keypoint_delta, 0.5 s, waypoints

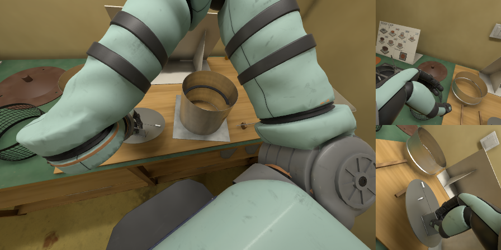R -108 320 169, 20 98 4, -20 0 98, 0, tips 15 36 101, 17 46 104, 4 42 105. L -388 152 106, 57 66 48, 76 -20 -62, 27, tips 12 -20 105, 17 -59 105, 3 -59 105. Base. Head -32 49. Camera 436, 9 85 52, 99 -11 0

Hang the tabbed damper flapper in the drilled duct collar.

R480446506492500474513500473t500527484i499477486m501487491 L500500500496501503503499497t500500500i500499499m500500500 B500500500 E500500
